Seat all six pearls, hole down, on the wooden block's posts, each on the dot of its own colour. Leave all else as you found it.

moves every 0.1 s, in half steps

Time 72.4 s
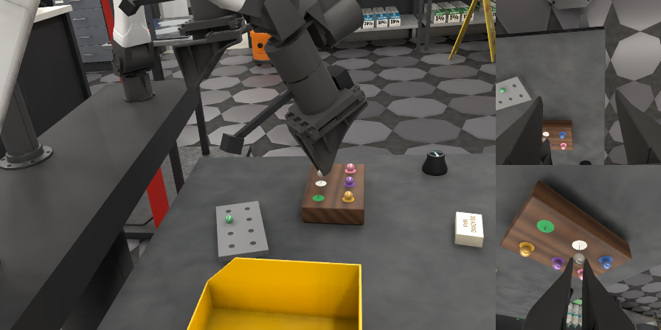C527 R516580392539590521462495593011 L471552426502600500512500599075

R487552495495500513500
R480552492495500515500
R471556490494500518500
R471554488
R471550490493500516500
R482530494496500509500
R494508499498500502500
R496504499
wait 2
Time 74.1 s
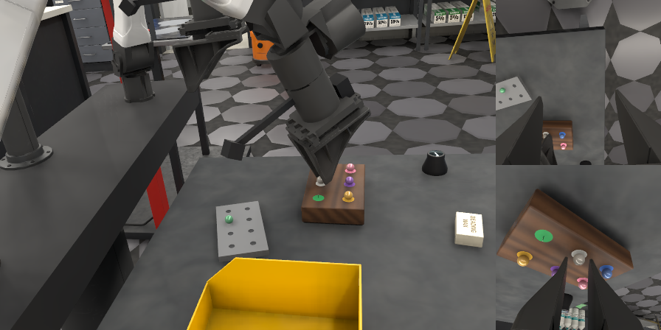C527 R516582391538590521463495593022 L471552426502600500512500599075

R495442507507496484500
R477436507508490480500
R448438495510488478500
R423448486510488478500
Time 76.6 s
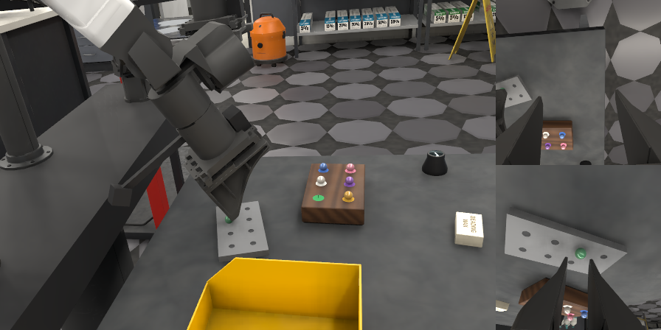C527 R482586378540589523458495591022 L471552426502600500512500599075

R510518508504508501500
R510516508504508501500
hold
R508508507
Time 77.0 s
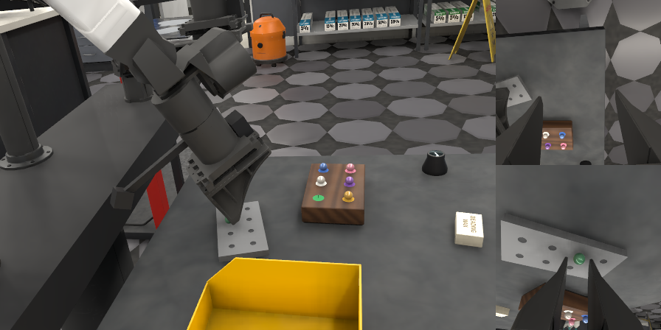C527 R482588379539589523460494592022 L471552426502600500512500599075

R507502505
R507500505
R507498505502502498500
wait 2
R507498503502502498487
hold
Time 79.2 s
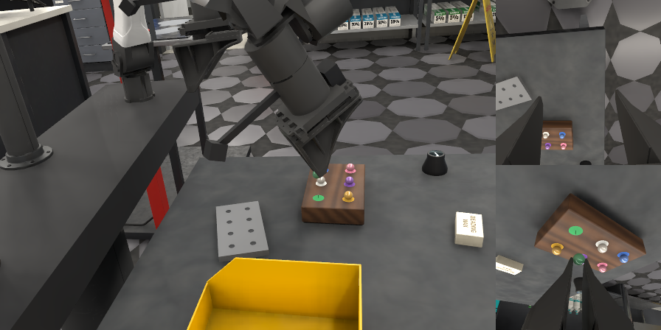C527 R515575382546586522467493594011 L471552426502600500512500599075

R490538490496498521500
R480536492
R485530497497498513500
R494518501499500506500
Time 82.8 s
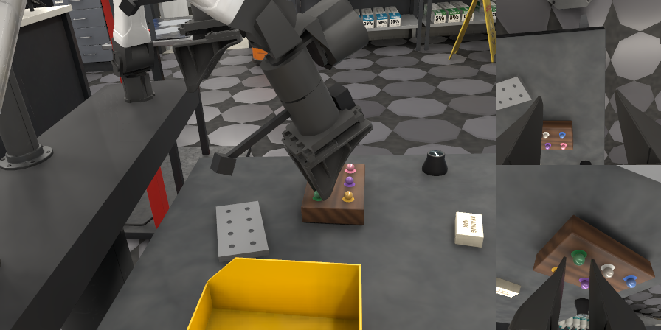C527 R514582381539590520467493594025 L471552426502600500512500599075

R498500498500500502507
R504482501501500496500
R511458504504500489511
R518434506505500483500
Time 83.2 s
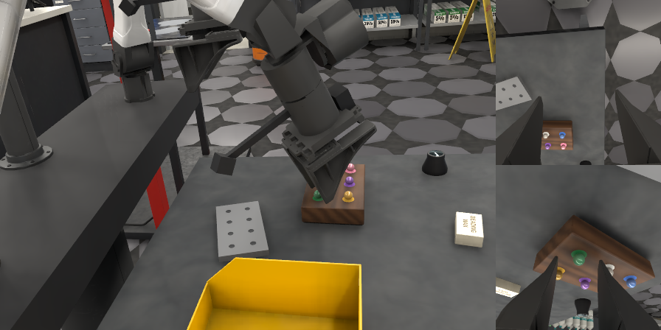C527 R514582381539590520467493594042 L471552426502600500512500599075

R518408508507500476511
R501386504505500476500
R473378498502498479510
R443394492498498488500
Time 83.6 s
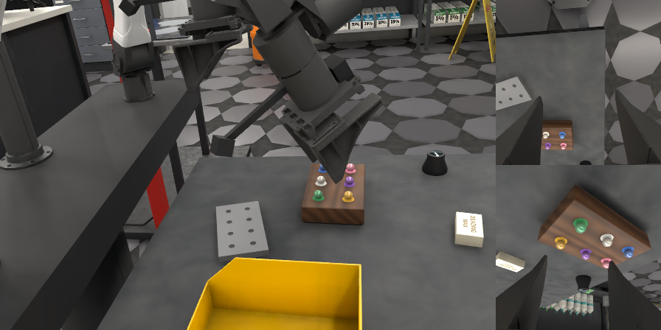C527 R516573382546586523466493594063 L471552426502600500512500599075

R413426484494498501508
R396464481489498515500
R393494476486498521503
R403516476485498526500
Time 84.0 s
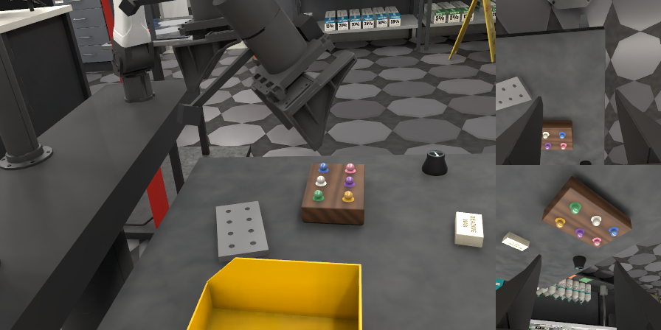C527 R507560381549584523464495593075 L471552426502600500512500599075

R420526478487500525500
R443526483488500521500
R467522487
R486510493495502507500
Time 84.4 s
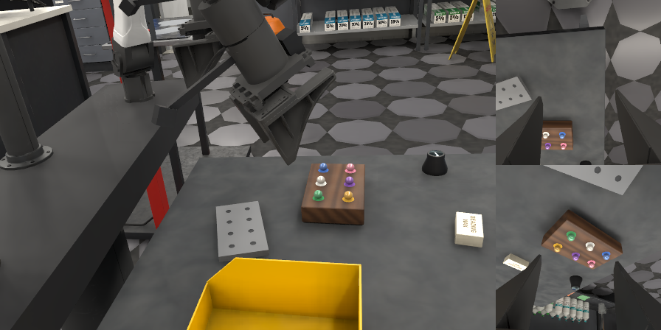C527 R500563379541589520464496593075 L471552426502600500512500599075

R500502498500502502500
R504494499502502498500
R504488501
R505488503503500495500
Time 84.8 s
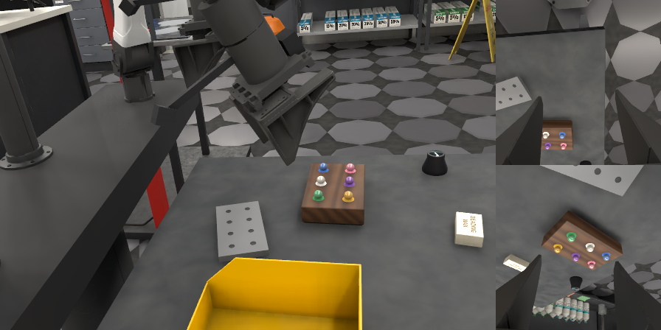C527 R500564379541589520464495593075 L471552426502600500512500599075

hold
hold
hold
hold
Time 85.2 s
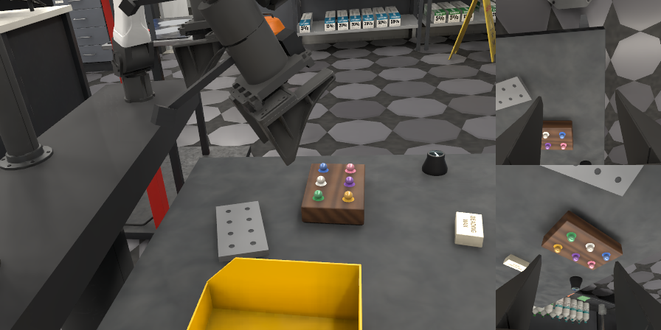C527 R500563379541589520464495593075 L471552426502600500512500599075

done
